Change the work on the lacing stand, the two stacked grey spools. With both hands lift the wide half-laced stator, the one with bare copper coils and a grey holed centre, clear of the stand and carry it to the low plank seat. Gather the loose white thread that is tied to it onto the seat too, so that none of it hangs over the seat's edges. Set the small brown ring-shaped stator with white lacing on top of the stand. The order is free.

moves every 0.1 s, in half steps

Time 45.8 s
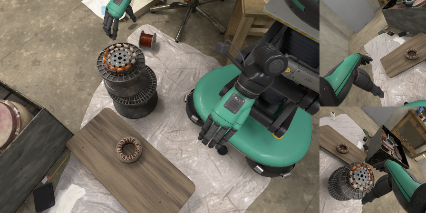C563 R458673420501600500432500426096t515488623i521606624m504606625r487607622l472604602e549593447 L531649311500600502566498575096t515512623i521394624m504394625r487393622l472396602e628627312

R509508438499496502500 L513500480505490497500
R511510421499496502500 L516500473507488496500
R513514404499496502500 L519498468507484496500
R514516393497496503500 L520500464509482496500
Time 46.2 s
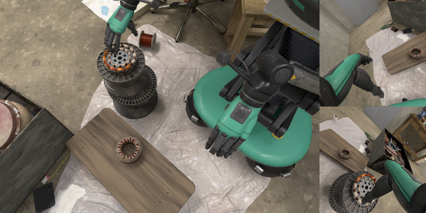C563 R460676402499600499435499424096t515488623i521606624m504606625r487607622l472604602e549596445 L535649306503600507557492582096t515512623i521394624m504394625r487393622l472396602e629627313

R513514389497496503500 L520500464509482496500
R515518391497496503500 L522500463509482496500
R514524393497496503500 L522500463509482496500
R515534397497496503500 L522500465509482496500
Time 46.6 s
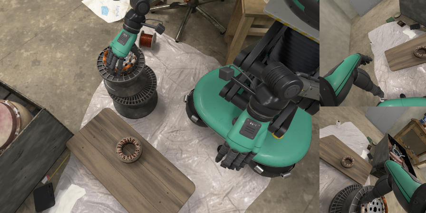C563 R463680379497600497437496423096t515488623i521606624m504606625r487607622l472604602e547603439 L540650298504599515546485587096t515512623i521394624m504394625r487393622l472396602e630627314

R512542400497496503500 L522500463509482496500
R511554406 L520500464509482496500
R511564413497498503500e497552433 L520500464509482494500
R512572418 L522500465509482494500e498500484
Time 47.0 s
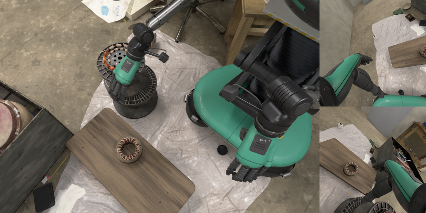C563 R465693359496600494438493421096t515488623i521606624m504606625r487607622l472604602e545614427 L544650291506597523533477591096t515512623i521394624m504394625r487393622l472396602e630627314

R511578423497500503500 L522500463507482496500e502502468
R510582427 L521500462507482496500e501502471
R508582428497498503500 L522500463509482496500e497500486
R508574434 L519498468509482496500
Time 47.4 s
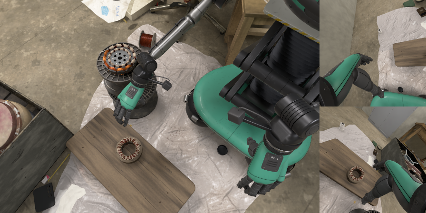C563 R467710343495600493439491421096t515488623i521606624m504606625r487607622l472604602e542622413 L549650284505595530520470593096t515512623i521394624m504394625r487393622l472396602e630627310

R508562444499500502500 L516500473507486496500
R506548457499500502500 L513500478505490497500
R504536468 L510500483503492497500
R502522483 L506500490
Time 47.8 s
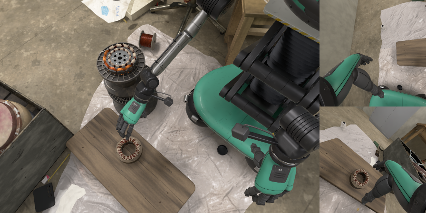C563 R468720335494599492440490421096t515488623i521606624m504606625r487607622l472604602e537625403 L551650280505594534512466593096t515512623i521394624m504394625r487393622l472396602e629627310

R502508493 L503500495
hold
hold
hold
R502508501e494506508 L500508502e500508498
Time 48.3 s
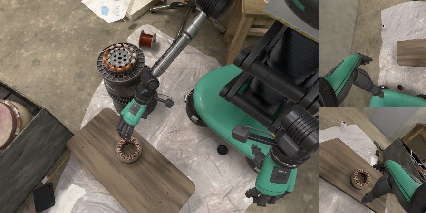C563 R468720334494599492440490421096t515488623i521606624m504606625r487607622l472604602e536625402 L551650279505594534512466593096t515512623i521394624m504394625r487393622l472396602e629627309

R503526505e486518516 L502526501502500500500e500526498
R506546507501500498500e481536521 L502544501e498546499
R503554503e478546520 L500552502501500498500e497556497
R500552500e478546518 L498550500e497558497
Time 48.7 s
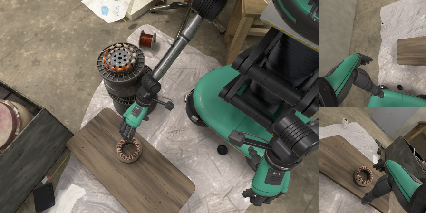C563 R470729335495600493440491421096t515488623i521606624m504606625r487607622l472604602e532631405 L552659280506594535512465593096t515512623i521394624m504394625r487393622l472396602e629635309

R497540497e482544517 L498542500e497554495
R497524495e490542519 L500528500499500502500e492554494
R494506493499500502500e494528518 L500508498e492540492
R495496495 L498496499499500502500
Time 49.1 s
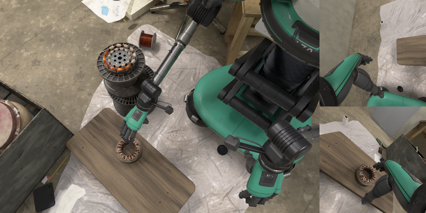C563 R469735335494600493440491421096t515488623i521606624m504606625r487607622l472604602e530640409 L552665280505594534512465593096t515512623i521394624m504394625r487393622l472396602e628646308

hold
hold
hold
R502514500
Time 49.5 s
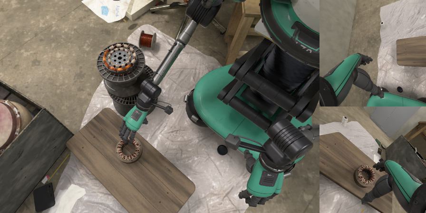C563 R468734334493599492440490421096t515488623i521606624m504606625r487607622l472604602e530640409 L551664280504594534512466593096t515512623i521394624m504394625r487393622l472396602e628646308

R501526498498500500500 L502500500
R501540498
R501550498500500498500
R503556497500500498500
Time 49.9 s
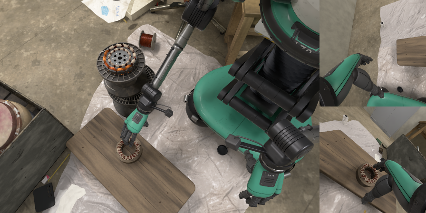C563 R469742334494599491440489421096t515488623i521606624m504606625r487607622l472604602e525641405 L551664279504594534512466593096t515512623i521394624m504394625r487393622l472396602e628646308

R502556500
R502558500
R502554500
R500544502
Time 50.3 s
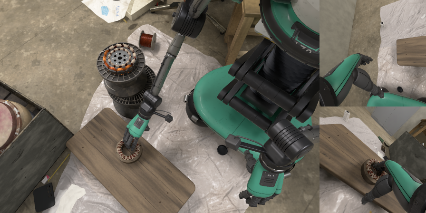C563 R469754333494599491440489421096t515488623i521606624m504606625r487607622l472604602e515641396 L551664279504594534512466593096t515512623i521394624m504394625r487393622l472396602e628646308

R499532502
hold
R500504500
hold
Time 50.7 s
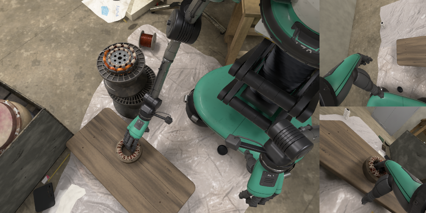C563 R469758333493599491440489421096t515488623i521606624m504606625r487607622l473605602e512641391 L552664280504594534512466593096t515512623i521394624m504394625r487393622l472396602e628646308

hold
hold
hold
Rl499498501e510504499
Rl498498501
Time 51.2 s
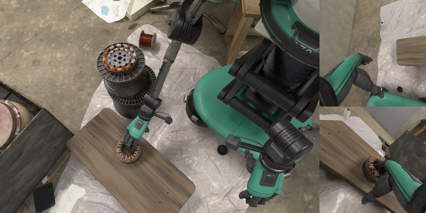C563 R469758333493599491440488421096t515488623i521606624m504606625r487607622l473605602e513642390 L552665280504594534512466593096t515512623i521394624m504394625r487393622l472396602e628646308

R502502501e516506498
Rl499497502e515506496
hold
Rl499497502
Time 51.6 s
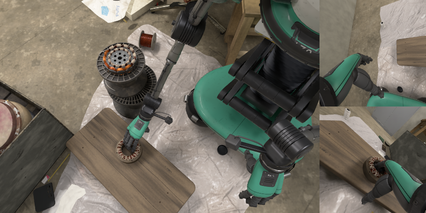C563 R469758333493599491440488421096t515488623i521606624m504606625r487607622l472605602e516643390 L552664280504594534512466593096t515512623i521394624m504394625r487393622l472396602e628646308

Re511504495
hold
Re513504495
hold
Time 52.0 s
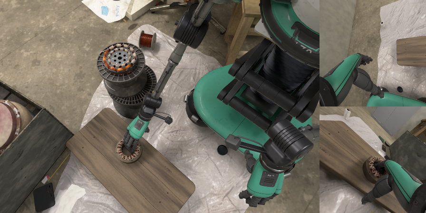C563 R469758333493599491440488421096t515488623i521606624m504606625r487607622l472605602e518643389 L552665280504594534512466593096t515512623i521394624m504394625r487393622l472396602e628646308

Re513504493
hold
Re512504491
R499502504
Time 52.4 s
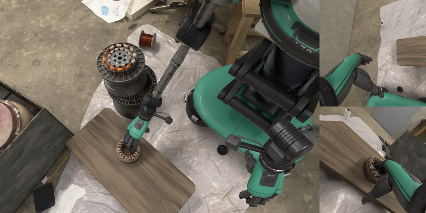C563 R469758333494599490440489421096t515488623i521606624m504606625r487607622l471605602e521644388 L552665280504594534512466593096t515512623i521394624m504394625r487393622l472396602e628646308

R501502504e516504490
R506502499
R516502492502500500500l500497501
R527502485502498500500
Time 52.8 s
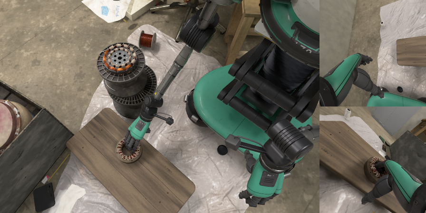C563 R471758332494599491440489421096t515488623i519606624m504606625r487607622l472602603e524645387 L551665280504594534512466593096t515512623i521394624m504394625r487393622l472396602e628646308

R539500476501494498500
R549500467504492499500i503499501l501500500
R557498463504492499500l501501500 L500500500
R563498457503490497500i504499501
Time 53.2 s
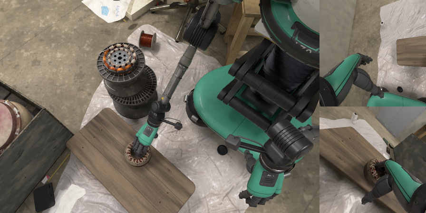C563 R481758325495600493443491418096t515488623i519605624m504606625r487607622l472603603e526645389 L552665280504594534512466593096t515512623i521394624m504394625r487393622l472396602e628646308

R562500459504490499500
R559498458504490499500i504500500l499502499
R561498457503490497500
R561496457501490498500
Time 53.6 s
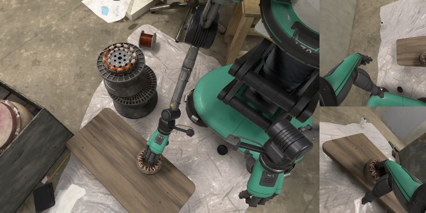C563 R493758317497600495449494414096t515488623i521605624m504606625r487607622l472604602e527645389 L551665280504594534512466593096t515512623i521394624m504394625r487393622l472396602e628646308

R561498457502492500500
R561496457502492500500i503501500e500502485
R561496455503490497500e492500484
R561496455503490497500e499502480
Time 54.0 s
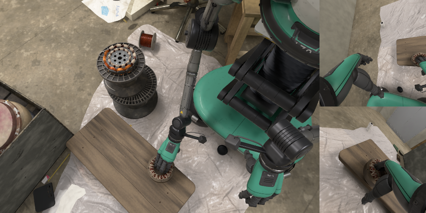C563 R505757309498600497453497412096t515488623i520604625m504606625r487607622l472605602e527645386 L551665280504594534512466593096t515512623i521394624m504394625r487393622l472396602e628646308

R565496455501490498500e508504475
R565496455502490500500 L500498500
R561496455502490500500i504502499
R556496459501490498500
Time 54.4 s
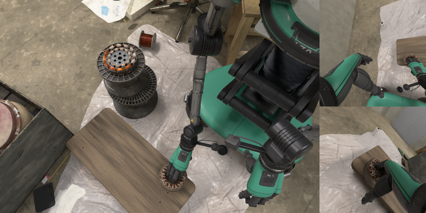C563 R518757300499600499458499409096t515488623i520604625m504606625r487607622l472605602e530646381 L551664280504594534512466593096t515512623i521394624m504394625r487393622l472396602e627646308

R547496467501490498500i504502499
R535496477i504504499
R524496481i504506498
R504486493500498500500
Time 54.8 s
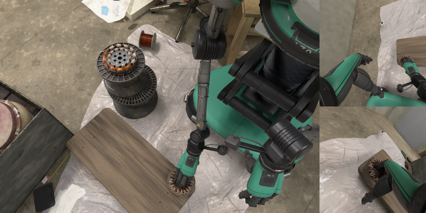C563 R524757296500600500461500408096t515488623i523604625m504606625r487607622l472605602e532646377 L551665280504594534512466593096t515512623i521394624m504394625r487393622l472396602e627646308

R492472502i502506498
R491452506
R495436503i499502499
R498428500i497498501
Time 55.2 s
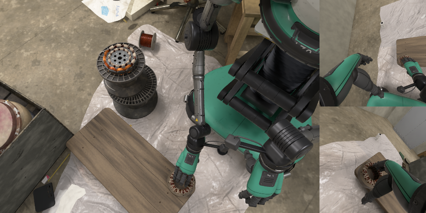C563 R522746297500600499461499408096t515488623i524608623m504606625r487607622l472605602e526645385 L551664280504594534512466593096t515512623i521394624m504394625r487393622l472396602e627646308

R500430502i497497501
R500442502
R500458502
R498478500
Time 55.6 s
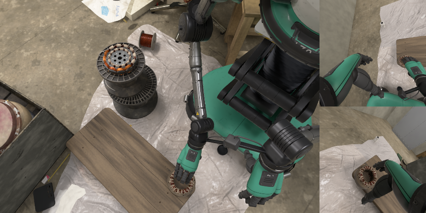C563 R523735297500600499461499408096t515488623i521606624m504606625r487607622l472605602e522644393 L551664280504594534512466593096t515512623i521394624m504394625r487393622l472396602e627646308

hold
R498498499500498500500
hold
hold
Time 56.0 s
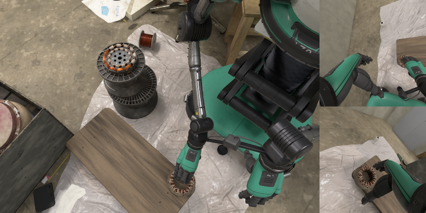C563 R522734297500600499462500407096t515488623i521606624m504606625r487607622l472605602e521643393 L551664280504594534512466593096t515512623i521394624m504394625r487393622l472396602e627646308

R496492509502510500500t500502501i500493502m500497500r500497500l500498501
R490482519501520498500t500508501i500487501m500492500r500492500l501494503
R483470531503530497500t500512501i500485501m500488500r500488500l501492504
R477462541503540497500t500514501i500489500m500488500r500488500
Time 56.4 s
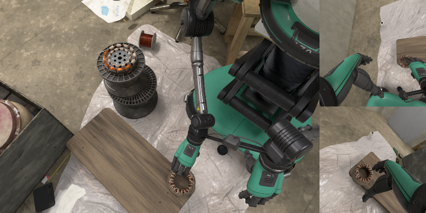C563 R520730302502600501447502415084t515496624i521592625m504597625r488597622l473598605e524643398 L551664280504594534512466593096t515512623i521394624m504394625r487393622l472396602e627646308

R474452552505550495500i500491500m500488500r500488500l500495502
R468444562507558494500i500495500m500489500r500490500l500494503e531488550
R465440567507564494500t500502498i500496500m500495500r500495500l500491503e532486545
R465440567507566494500t500497499i500499500m500499500r500497500
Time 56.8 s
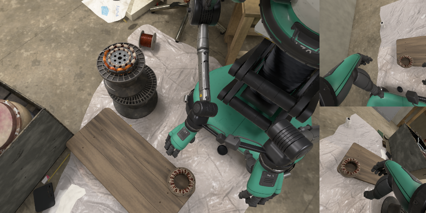C563 R513718315508600502417508445066t515505625i521585626m504586625r488586622l473590609e530640408 L551664280504594534512466593096t515512623i521394624m504394625r487393622l472396602e627646308

R465442567507566494500t500508500i500494500m500497500
R466446569506564492500t500502500i500499500m500498500
R464448569504564491500t500505500
R464450569502564491500e536488520
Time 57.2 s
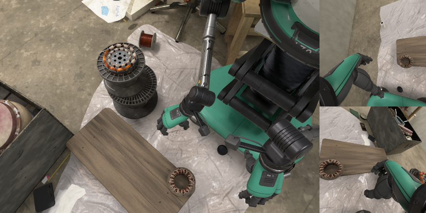C563 R506706329515599499402514488061t515508625i521583626m504584625r488585622l473587609e539638414 L551664280504594534512466593096t515512623i521394624m504394625r487393622l472396602e627646308

R466452569502564491500e535490516
R466454569502566491500e537492509
R468458568502566491500
R468462568500564492500
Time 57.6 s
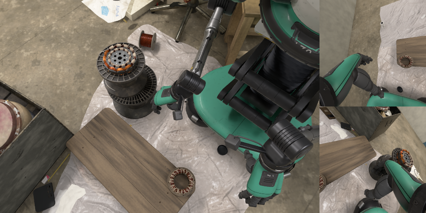C563 R499697343519598491408521534060t515509624i521584626m504584625r488585622l473587609e547635417 L551664280504594534512466593096t515512623i521394624m504394625r487393622l472396602e627646308

R468466570498564492500e524494504
R466470571496564493500e509492510
R466474571496564493500e499492513
R468476570494566493500e502494510
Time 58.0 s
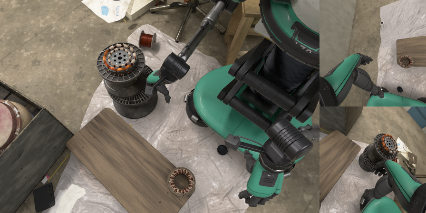C563 R492691357517596479435527571060t515509624i521584626m504584625r488585622l473587609e550634419 L551664280504594534512466593096t515512623i521394624m504394625r487393622l472396602e627646308

R468478568495564495500e500494508
R468482568495564495500e498496507
R468486568495564495500e494492510
R470492570493564496500e495490514
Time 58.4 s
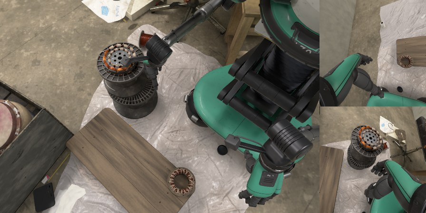C563 R485687371508594468475533591060t515509624i521584626m504584625r488585622l473587609e551632421 L551664280504594534512466593096t515512623i521394624m504394625r487393622l472396602e627646308

R470494568494564500500e497490513
R470498568494564500500e497492513
R470500568492562500500e501498504
R472502567492562500500e501498504
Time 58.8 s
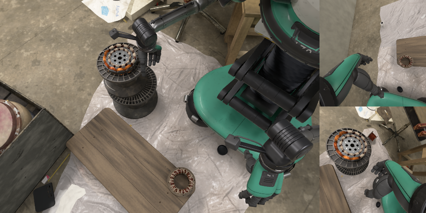C563 R478687385492592462519539590060t515509624i521584626m504584625r488585622l473587609e550631423 L551665280504594534512466593096t515512623i521394624m504394625r487393622l472396602e628646308

R471504565492564502500e496494509
R469504566493564504500e493496506
R471510565495564503500e499504494
R473512563495564505500e497502497
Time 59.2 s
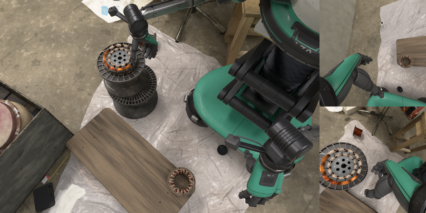C563 R471689399473590466557543570060t515509624i521584626m504584625r488585622l473587609e550630423 L551664280504594534512466593096t515512623i521394624m504394625r487393622l472396602e627646308

R471514563495564505500e496506493
R471514563495562505500e496514483
R475514554495554505500e494518477
R478510545497546505500e493516481
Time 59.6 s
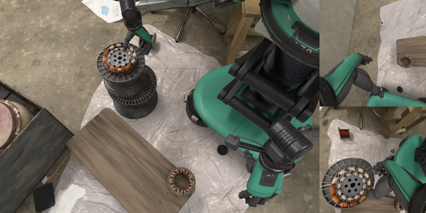C563 R465692412457588478579548539060t515509624i521584626m504584625r488585622l473587609e549633420 L551665280504594534512466593096t515512623i521394624m504394625r487393622l472396602e628646308

R486508533499534504500
R489504523499524504500
R495502512499512502500
R497500505500504500500
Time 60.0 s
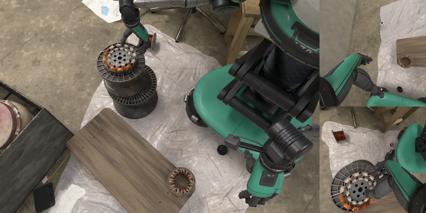C563 R463693416453587484583550526060t515509624i521584626m504584625r488585622l473587609e548635418 L551664280504594534512466593096t515512623i521394624m504394625r487393622l472396602e627646308

hold
hold
R500516498
R500534498
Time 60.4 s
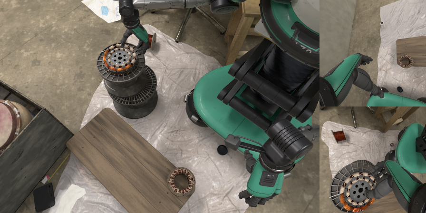C563 R463695416453587484583550526060t515509624i521584626m504584625r488585622l473587609e547635418 L551664280504594534512466593096t515512623i521394624m504394625r487393622l472396602e627646308

R498544499
R498542500
R500532500
R500522500
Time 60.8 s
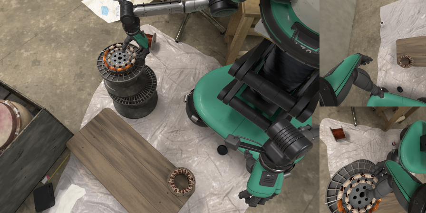C563 R462703416453587484583550526060t515509624i521584626m504584625r488585622l473587609e546636416 L551664280504594534512466593096t515512623i521394624m504394625r487393622l472396602e627646308

R500512500
R500504500
hold
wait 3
R500502500
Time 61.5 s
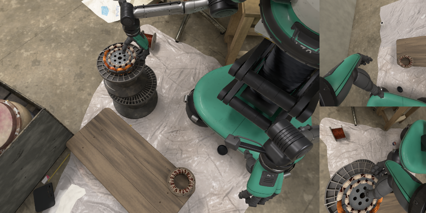C563 R462704416453587484583550526060t515509624i521584626m504584625r488585622l473587609e546636415 L551664280504594534512466593096t515512623i521394624m504394625r487393622l472396602e627646308

R500506500
R500510500
R500510500
R500510500
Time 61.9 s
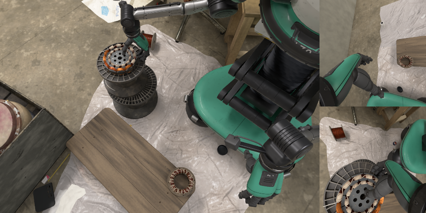C563 R462706416453587485583550526060t515509624i521583626m504584625r488585622l473587609e546637415 L551664280504594534512466593096t515512623i521394624m504394625r487393622l472396602e627646308

R500508500
R500498500i500502500
hold
Ri500503500
hold
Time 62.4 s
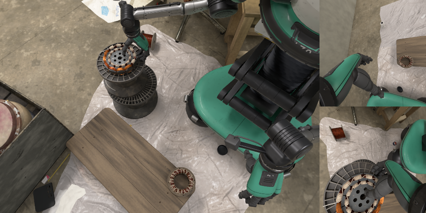C563 R462706416453587485583550526060t515509624i521584625m504584625r488585622l473587609e546637415 L551664280504594534512466593096t515512623i521394624m504394625r487393622l472396602e627646308

hold
hold
R500502500499500502500t500502500i500498500m500498500r500498500l500498500
R500504500499500504500t500505500i500495500m500495500r500495500l500495500
R500504500499500504500
